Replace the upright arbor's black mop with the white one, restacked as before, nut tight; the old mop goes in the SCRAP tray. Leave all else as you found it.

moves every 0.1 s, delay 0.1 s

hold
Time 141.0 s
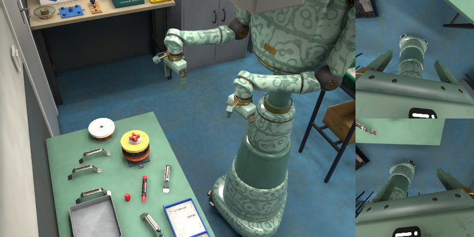C544 R498734556501600500442500581110e566679579 L562743497500600500442500581110e634680493

Le500500496
Le499500490
hold
hold
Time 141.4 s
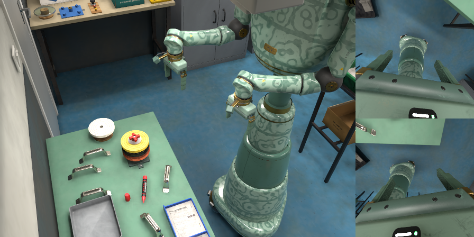C544 R498734556501600500442500581110e566679579 L562743497500600500442500581110e634680490

hold
hold
B500497501
B500492504
B500486506
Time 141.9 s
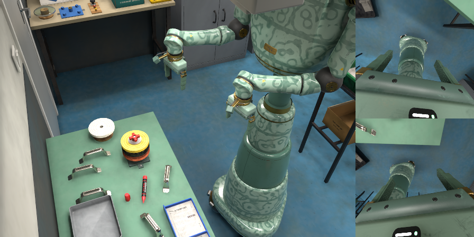C544 R498734556500600500442500581110e565679579 L562743498500600500441500581110e634680490

R499500502 B500481508
B501476510
B501472512
B500468514
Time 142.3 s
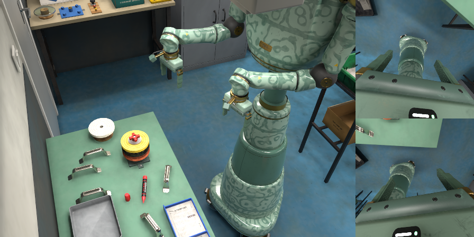C544 R491734560500600500439500579110e557679587 L558743504500600500439500579110e629680500

B500464516
B501460518
B502458518
B501455519
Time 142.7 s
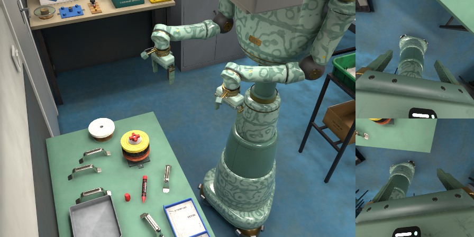C544 R481734567500600500435500576110e545679597 L550743514500600500435500576110e621680514

B501453520
B501453521
B501453521
B501453521
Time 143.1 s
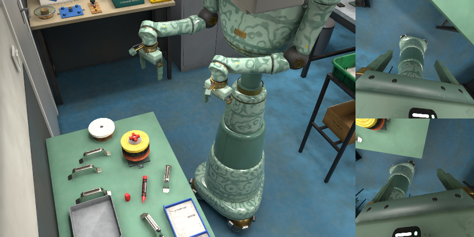C544 R469734574501600500431500573110e533679606 L540743525500600500431500573110e612680527

B502454520
B502454519
B501457518
B500461517
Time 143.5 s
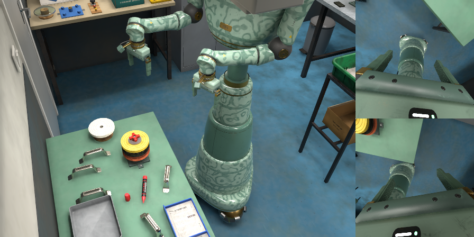C544 R454734581500600501427500568110e516679617 L529743536500600500427500568110e601680543

B501463516
B501467515
B500471513
B500475511
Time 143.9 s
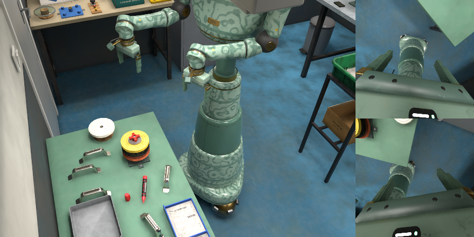C544 R442734586500600500423500564110e502679625 L519743545500600500423500564110e591680556

B501480508
B500486506
B500491504
hold
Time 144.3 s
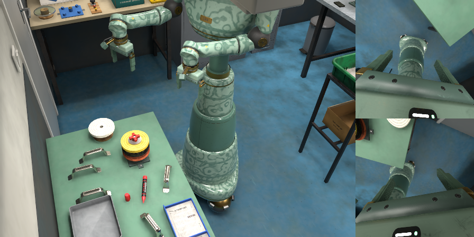C544 R435734589501600500422500562110e494679630 L513743550500600500422500562110e584680563

hold
hold
hold
hold
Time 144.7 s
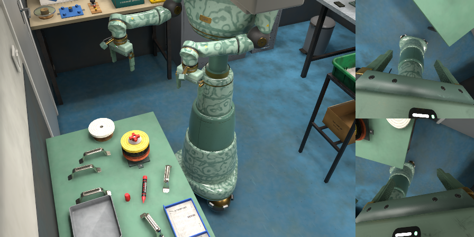C544 R435734588500600501422500562110e494679630 L513743550500600500421500562110e584680563

R503486479499489498460 L493488492502497511460
R506472456498479496460 L488475483504494523460
R507467447499476495460e469490479 L487471479505494526460
R508467447499475495489e467486477 L487470478505494527460
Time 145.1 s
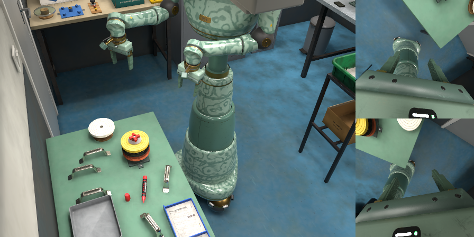C544 R437726576504600499411504545065e486677623 L510736546478598503420480557070e594680559

R507468450498475495500e469483473 L486469480506494527460
R506468452498475496500e472479469 L485468481505494527500
R507466452498474497500e474475467 L486467480505493527500
R509464452497472497500e478472466 L487466479506493527500
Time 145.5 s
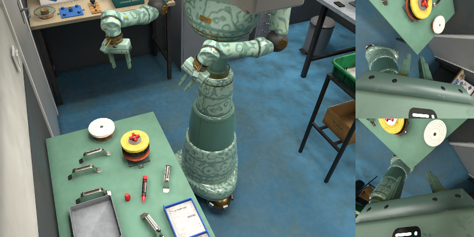C544 R440712554511599501401511508060e473668610 L503723537442581507430446547021e606679556

R511463452497471498500e482470465 L488465478506492527500
R512463454498470500500 L488463478507490527500
R512461457497468502500 L488460479509489527500
R513460459497467503500 L489459480510489526500
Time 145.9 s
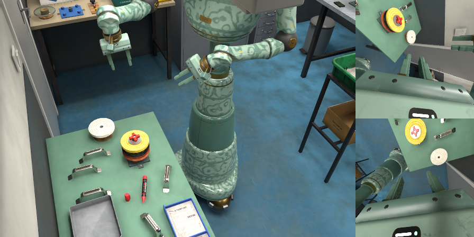C544 R444696533512599503408512463060e467653594 L498707527414551504453418532021e612678554

R513459460497466504500 L489457480511487525500
R514458460496465505500 L490455479512486525500
R515458460496465505500 L490454480513486525500e493503510
R514461463496467505500 L491457481512486523500
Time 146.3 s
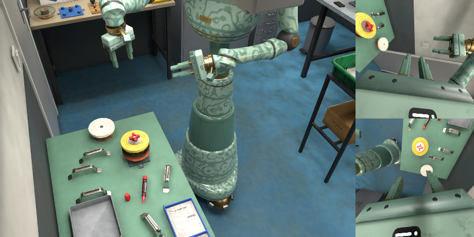C544 R450678515504600503439505421060e469634579 L493688518402516491483402510021e611678556

R509476478497480503500 L495474488507491514500
L499490497
hold
hold
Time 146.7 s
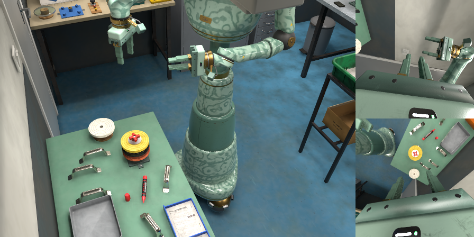C544 R454669507500600500461500408060e472627575 L492679514402500482499400500021e609679558

R500500500500500500500
R500500500 L500500500
R500500500 L500501500
R500502500e500503500 L500503501e501502497
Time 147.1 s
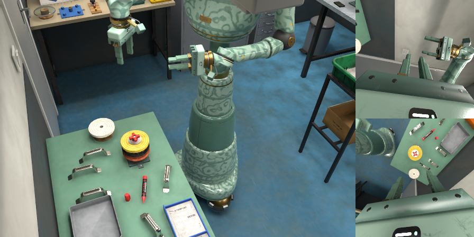C544 R453670507500600500461500408060e472627575 L492679514402500482500400501021e609679558

R500506501e502508499 L500506501e503506494
R500510501e504512499 L500509500e504509493
R500513500e505515498 L500513499e503512493
R501516500e506518498 L500516500e503515494
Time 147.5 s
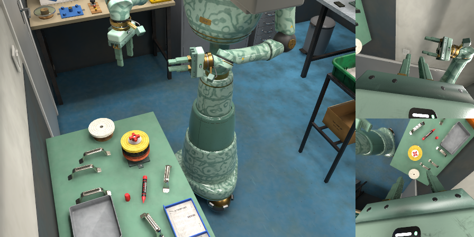C544 R453673507500600500461500408060e473632575 L491682514402500482499400501021e611683556

R500519500e505520498 L501519500e503517494
R500522500e505522498 L501522500e503518493
R500525501e506524499 L500525501e503519493
R500524501e506523499 L500524501e502519495
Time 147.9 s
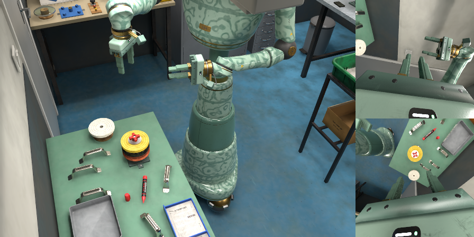C544 R453683507500600500461500408060e476642574 L492692514402500482500400500021e612691553

R501521500e504521499 L500521500e502519496
R501519500e503520499 L500519500e502519496
R500519500e502520499 L500519501e502519496
R500519500e502521499 L500519501e502519496
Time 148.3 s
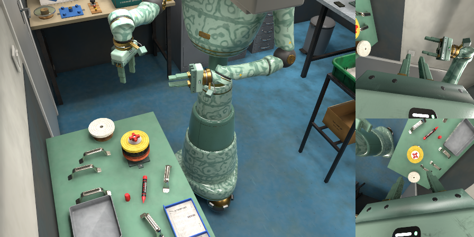C544 R454692507500600500461500408060e477652574 L491702514402500482499400501021e613699551

R499520501e503522499 L501520500e502519496
R500521501e503522499 L501521500e501519497
R501520500e502521499 L500520500e501519497
R500520500e502521499 L500521500e500520498
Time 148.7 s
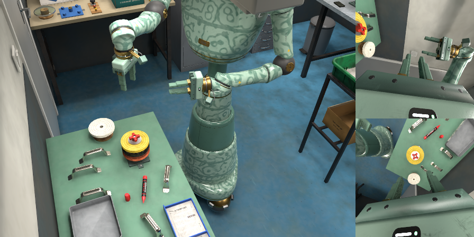C544 R453701507500600500461500408060e478659573 L492710514402500482500400501021e613706550

R500519500e502521499 L500520501e501520498
R500521501e503522499 L500521501501500500500e501520499
R500521501e503522499 L500520500e500520499
R500519500e502521499 L500519500e501519497
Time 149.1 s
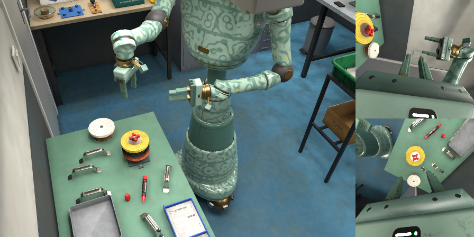C544 R453711507500600500461500408060e479671573 L491720514402501482499400500021e613717549

R501518500e501521499 L500519500e502518495
R500519500e502521499 L501519500e502518495
R500521500e502522499 L501520500e502519496
R500520500e502523499 L500521501e502519494
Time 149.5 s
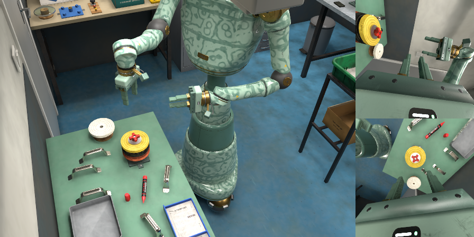C544 R453719507500600500461500408060e480678572 L492728514402501482500400500021e614723548

R500520501e502523499 L500521501e502518492
R500520501e502522499 L500520500e501519496
R500519500e502522498 L500519500e501518495
R500520500e502522498 L500520500e503517490
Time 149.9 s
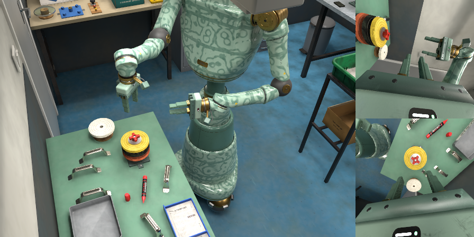C544 R453729507500600500461500408060e481690571 L491738514402500482500400500021e615733545

R501519500e501523498 L500519500e499522505
R501520501e502523498 L500519500e502518494
R500519501e502522498 L500519501e501519498
R500520500e502522498 L501520500e502517492
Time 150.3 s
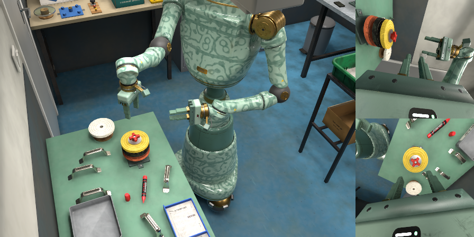C544 R453737507500600500461500408060e482698571 L491746514402500482500400500021e615740543

R500519501e502523498 L500520501e499522506
R500520501e501523498 L500520500e501517494
R500519501e501522498 L500519501e499522505
R500519500e501523498 L501520499e503515488
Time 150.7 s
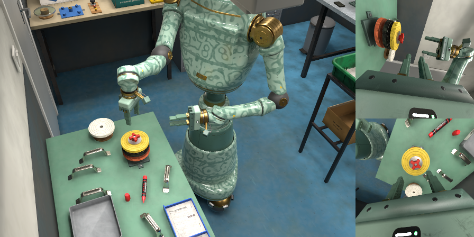C544 R453746507500600500461500408060e482709570 L491755514402500482500400500021e615748542

R501519500e500524498 L501520500e505513481
R500520500e499524498 L501519499e502517493
R500519500e499524498 L500519501e500521501
R500517501e499524498 L500517502e498524508
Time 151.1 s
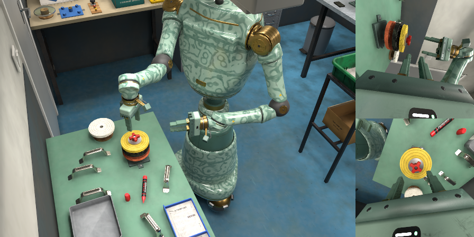C544 R453756507500600500461500408060e482722569 L492765513402501482499400500021e616758539

R500514501e498523498 L500514501e497526514
R500511501e498520498 L500511500e497522513
R500507500e498512499 L500507500e499513505
Re499506500 L500504500e500504499
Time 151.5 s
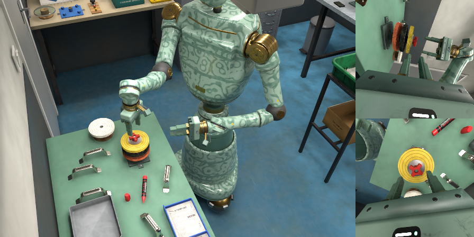C544 R453761507500600500461500408060e482729569 L492770514402501482499400500021e615766543

Le501500497
hold
hold
R499514499500502500500 L494505499
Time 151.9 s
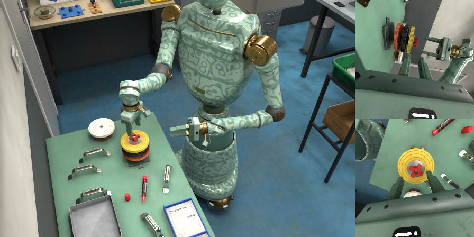C544 R453762507500600500461500408060e481731568 L492771514402500482500400500021e615767543

R499527498500503500500e499508505 L487509497
R499529498e495511507 L484511495
R499524499499501500500e496510506 L486510496e488496477
R500514500 L493506498e494495483
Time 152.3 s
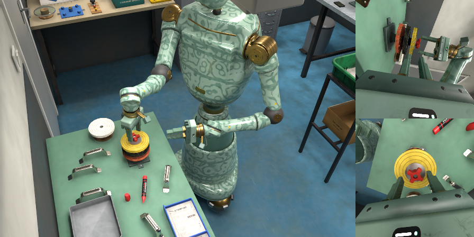C544 R453771506500600500459500409060e481733570 L487774512402500482500400500021e611767538

L499502499e498498495
Le500500500
R500499501500500500460 L500500501e500500500
R500500501500500500460 Le500500500
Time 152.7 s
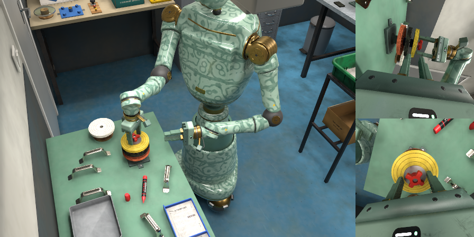C544 R453774506500600500458500409060e481735571 L485776512402500482500400500021e610766534

R500500500500500500460 Le500500500
R501500501500500500490 Le500500500
R501500501500501500490 Le500500500
R501500501500501500490 Le500500500
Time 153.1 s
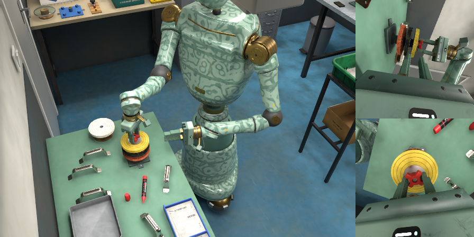C544 R453774506500600500459500409035e480735571 L485776512402501482499400500021e610766534

Le500500500
Le500500500
Le500500500
Le500500500
Le500500500
Le500500500
Le500500500
Le500500500
Le500500500
Le500500500
Le500500501
L501499501
hold
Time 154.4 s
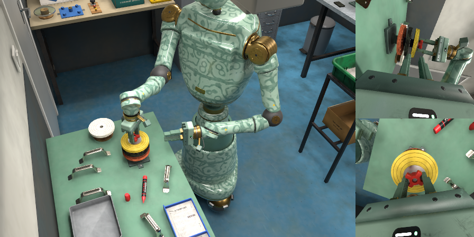C544 R453774506500600500459500409035e481734571 L485776512402501482499400500021e610766534

hold
hold
R501499501500482500500e487503505
R501500501500462500500e479503507
R501500501500454500500
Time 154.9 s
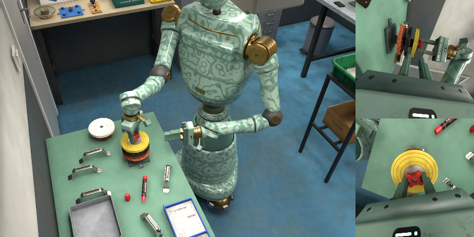C544 R453774506500600500476500403035e476735572 L485776512402501482499400500021e610766535

R501500501500453500500
R501500501500453500500e488500504
R501500501500457501525
R501500501500473501500
